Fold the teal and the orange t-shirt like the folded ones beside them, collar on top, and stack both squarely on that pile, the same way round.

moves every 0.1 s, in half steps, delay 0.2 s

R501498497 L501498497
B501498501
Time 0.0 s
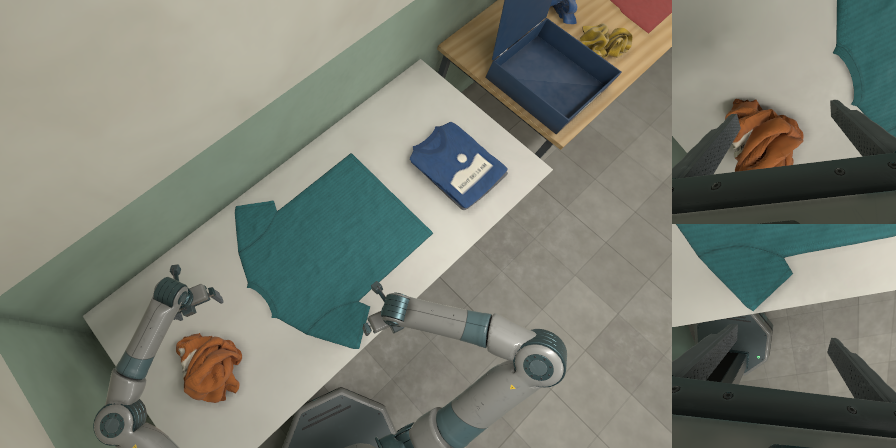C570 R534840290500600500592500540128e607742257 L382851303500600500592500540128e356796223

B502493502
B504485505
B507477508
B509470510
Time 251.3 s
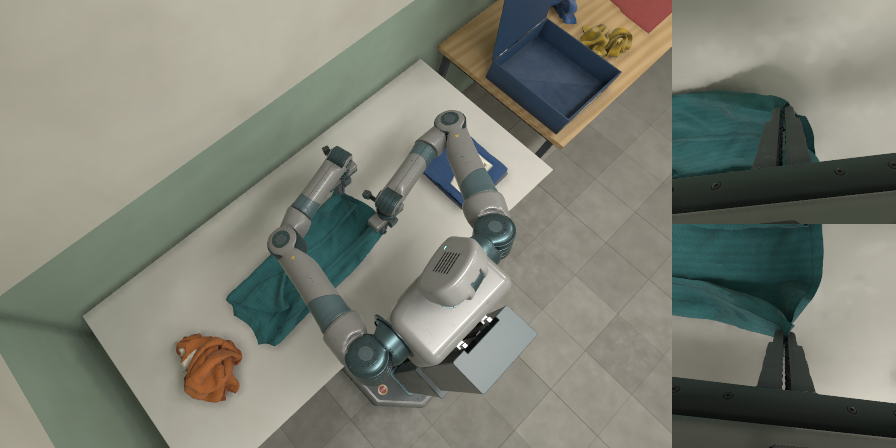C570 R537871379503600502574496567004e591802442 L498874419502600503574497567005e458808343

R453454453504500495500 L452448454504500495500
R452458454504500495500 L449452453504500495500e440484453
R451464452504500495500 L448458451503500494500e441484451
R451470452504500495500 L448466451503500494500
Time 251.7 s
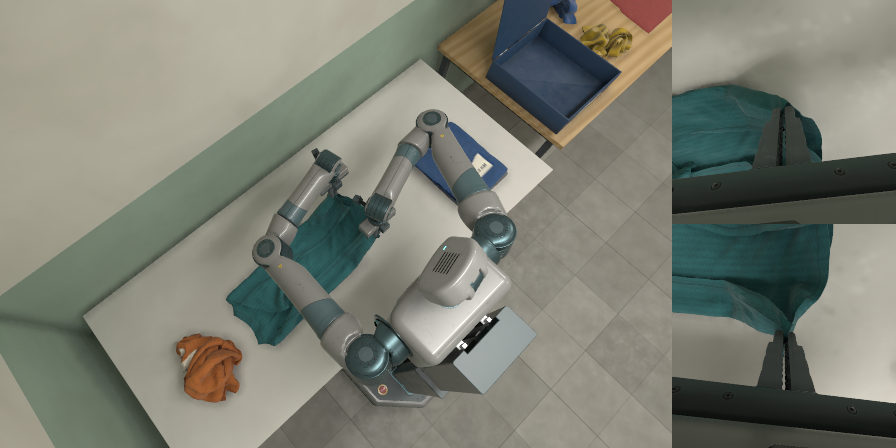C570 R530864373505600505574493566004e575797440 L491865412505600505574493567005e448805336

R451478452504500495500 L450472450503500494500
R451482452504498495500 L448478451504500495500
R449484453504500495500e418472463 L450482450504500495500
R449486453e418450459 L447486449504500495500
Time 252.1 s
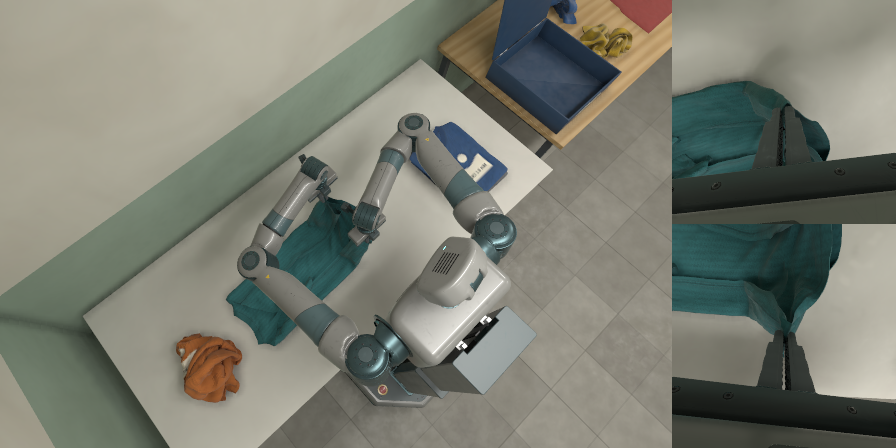C570 R523859366508599507574490566004e559795434 L483860406507599507574490567005e438803327

R449488453503500496500 L447488449504500495500
R452490454504500495500 L447490449504500495500
R454492454 L451492452503500496500
R460494460504500498500 L459494459503500496500
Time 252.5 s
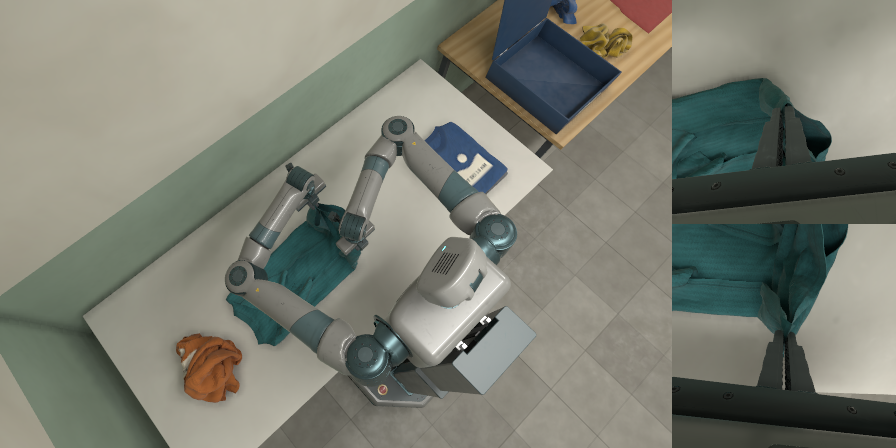C570 R513857358511599509574486566004e545789428 L473857397510599510573485566005e430804316

R466496468 L466494468
R478498476502500499500 L476496477501500497500
R487498484 L484498484
R493500492
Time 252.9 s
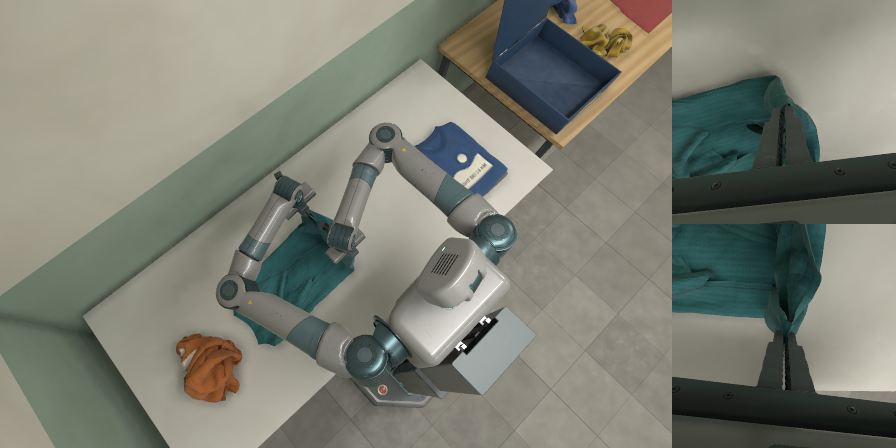C570 R507856352512599511573484566004e535787420 L467857391512599512573483566005e424804307

hold
hold
hold
R504498498
hold
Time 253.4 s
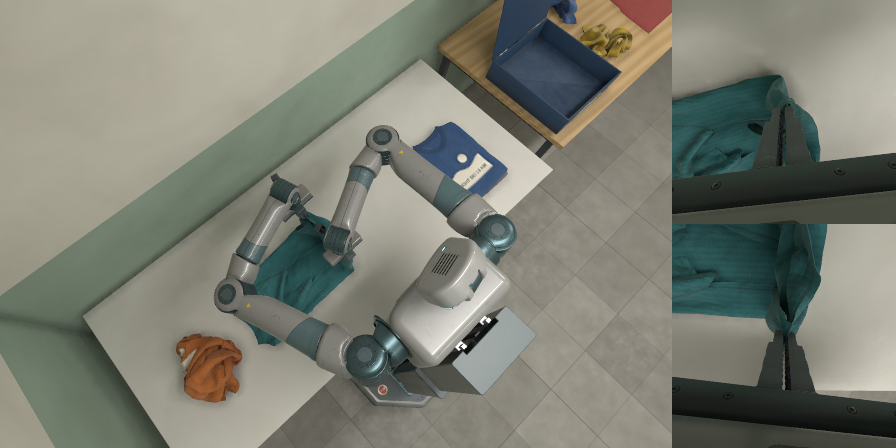C570 R505857350513599511573483566004e533787418 L464857389513598512573482566005e423804304

hold
R504498500 L504498500
hold
R504498500
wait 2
B500502500
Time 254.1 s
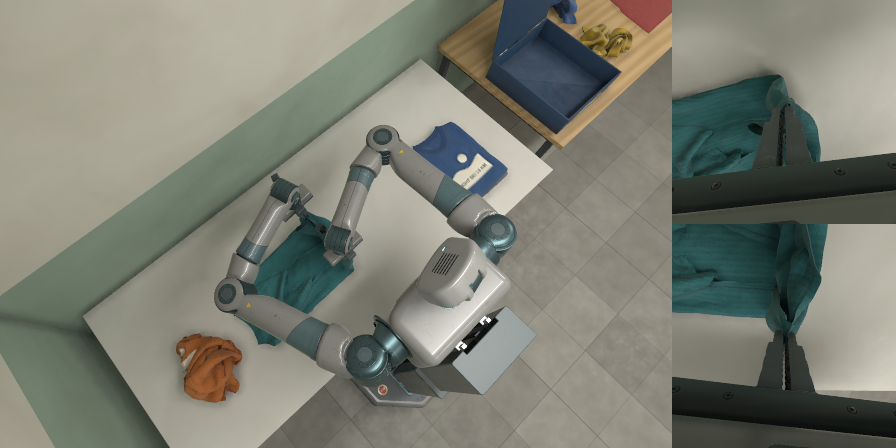C570 R505856350513599511573483566004e533787418 L465857389513598512573482566005e423804304

B500509500
B500522499
B500536499
B500547499
B500555500
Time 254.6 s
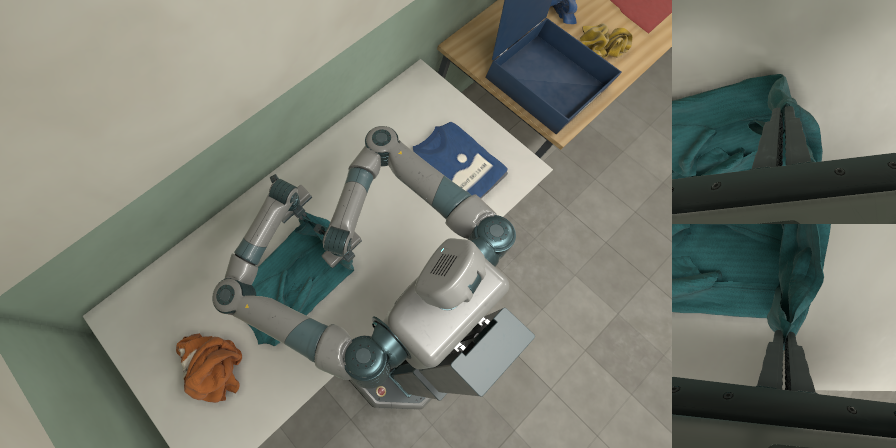C570 R503856348512599511574484566004e530787416 L463857387513599511573483566005e420804301

R499498494502500499500 B500560500
B501561499
B501558499
B500552499
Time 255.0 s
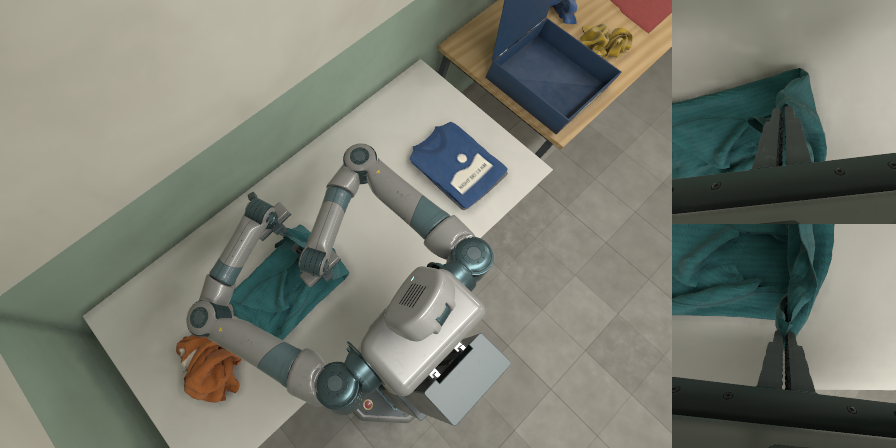C570 R485856331513599511574483566004e513787400 L444857370513598512573482566005e402805286

B500543500
B500532500
R506498503 B500519500
hold
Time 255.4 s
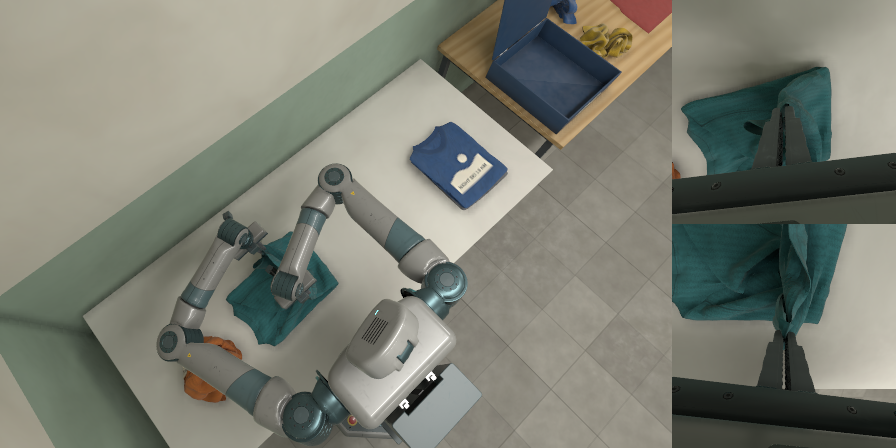C570 R469856317513598512574482565004e496787384 L428857356513598512573482566005e385805271

hold
hold
hold
hold
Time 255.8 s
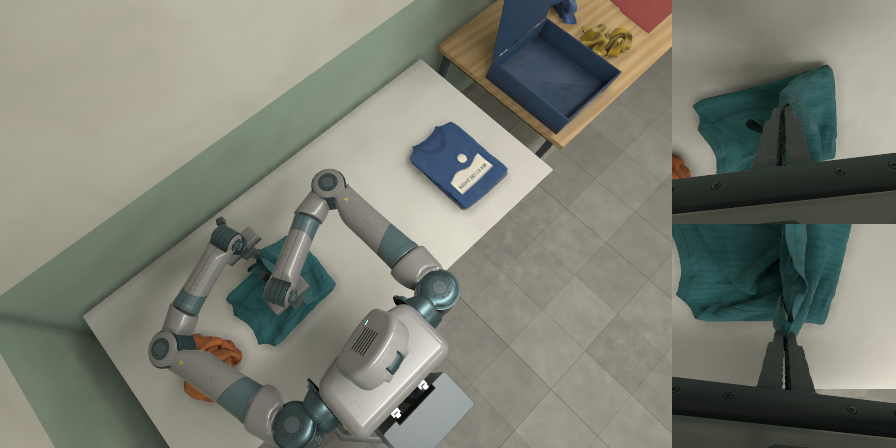C570 R464856313513598512574483565004e492787381 L424857352513598512573482566005e382804268

hold
hold
hold
hold
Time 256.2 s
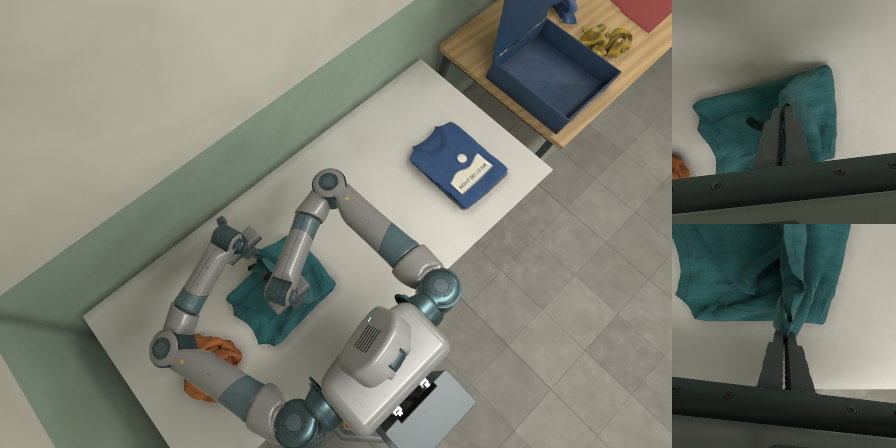C570 R464856313513598512574483565004e492787381 L424857352513598512573482566005e382804267

hold
hold
hold
hold
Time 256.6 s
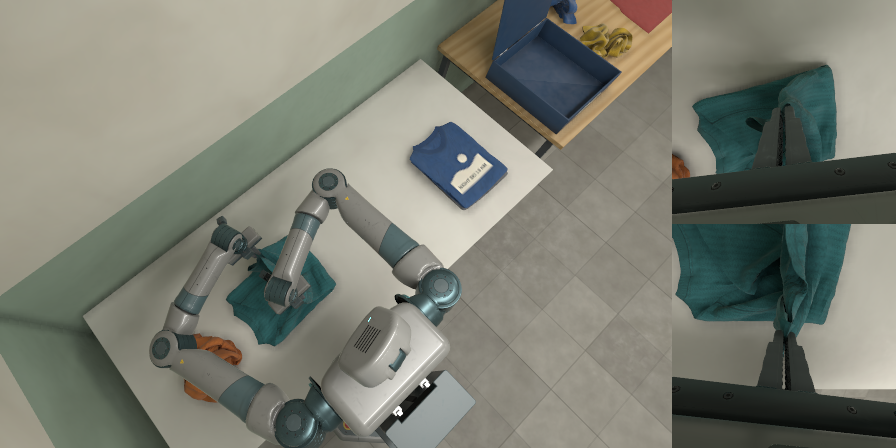C570 R464856313513599511574483565004e492787381 L424857352513598512573482566005e382805267

hold
hold
B498507500
B493520499
B489531498
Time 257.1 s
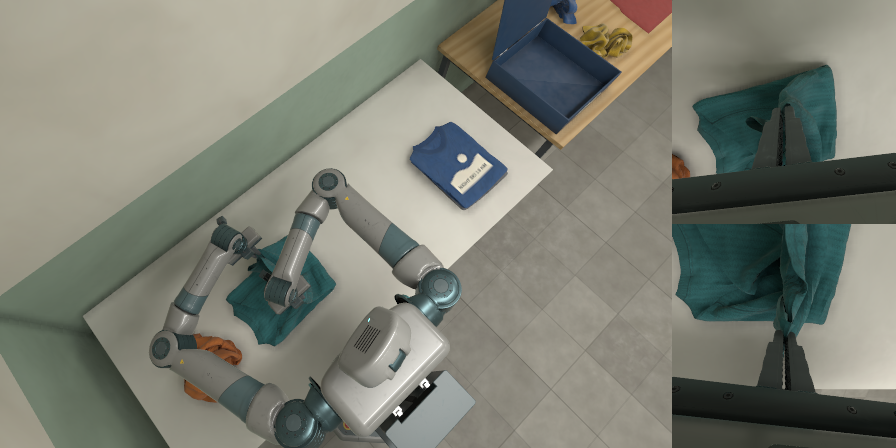C570 R464856313513599511574483565004e492787381 L424857352513598512573482566005e382805268

B489532498
B492523499
hold
hold
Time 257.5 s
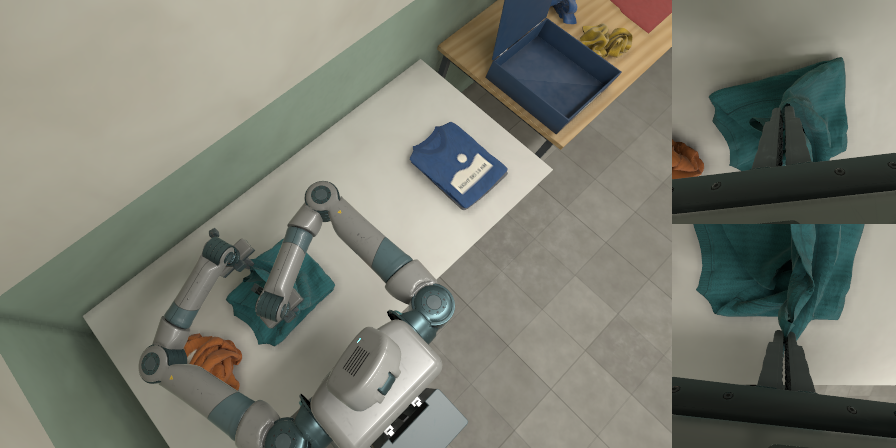C570 R458856301513598512574482565004e487787371 L418856340513598512574482565005e376804258

hold
hold
hold
hold
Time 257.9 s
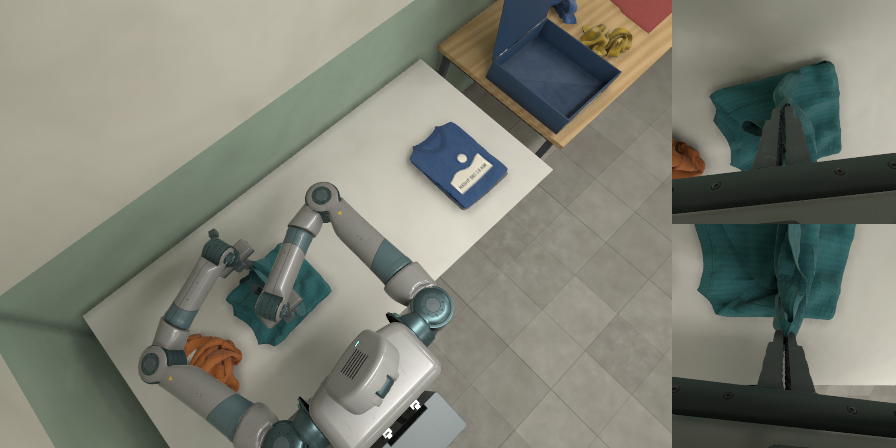C570 R459857303513599511574483565004e487787370 L419857342513599511574483565005e375805257

hold
hold
hold
hold
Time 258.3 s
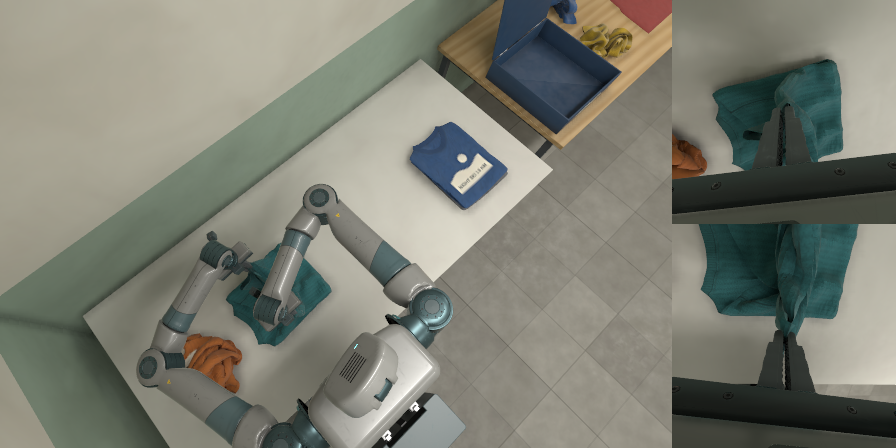C570 R457856300513598512574483565004e486787369 L417857340513598512574482565005e375804256

hold
hold
hold
R502500499 L499500498
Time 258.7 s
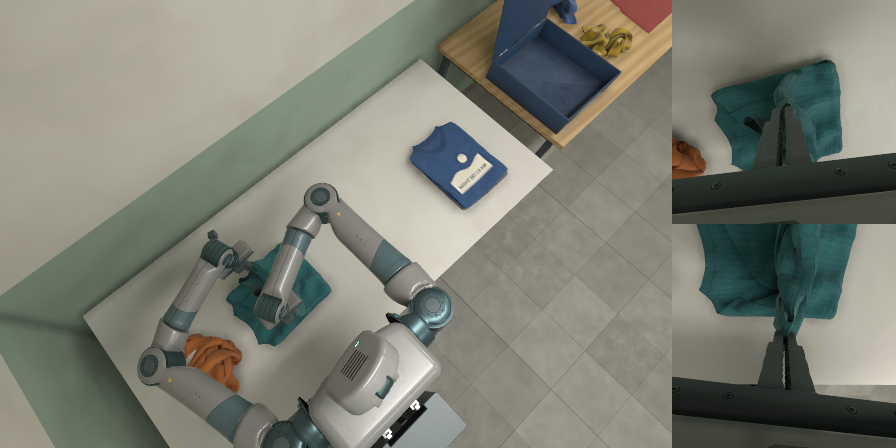C570 R458856301513599511574483565004e486787369 L418857341513598512574482565005e375805256

R499504498502500499500 L497502499502500499500
R495508498 L493506499
R490512494503500496500 L486510496503500496500
R484520493504498495500 L481518495504500495500
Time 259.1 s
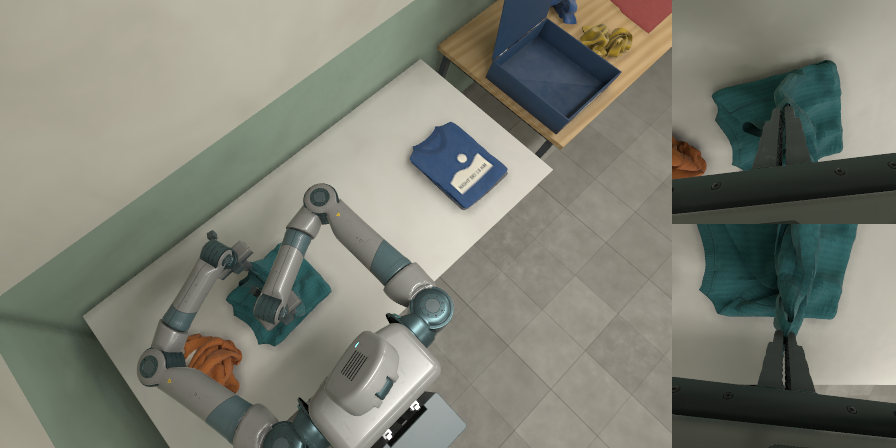C570 R457857301513598512574482565004e486787369 L417857340513598512574482565005e375805256

R481526490506498494500 L475524491506498494500
R476534486508498493500 L471530489508498493500
R474540482509498491500 L465536483509498491500
R473546476508498493500 L467544477507500492500
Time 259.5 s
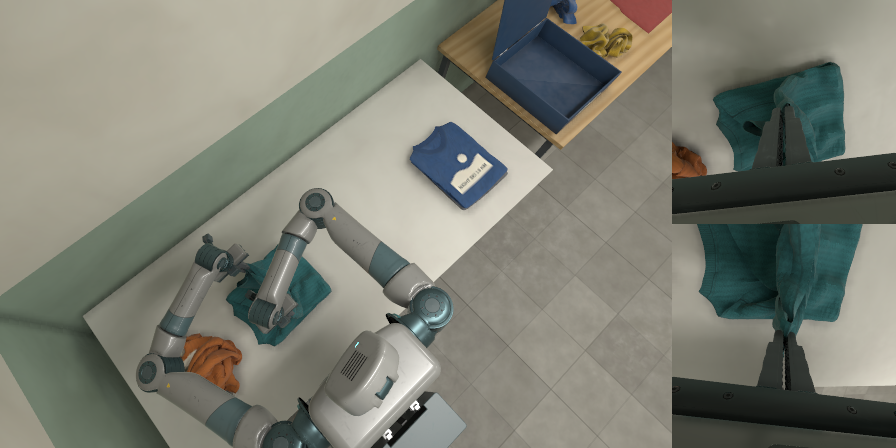C570 R455860300516598514573479565004e483789366 L414860340516598514573478565005e374807252

R473550472506500494500 L466550471506500494500
R473554467505500497500 L468554467504500495500
R473556464504500498500 L469554465
R473558464504500498500 L471558464504500498500
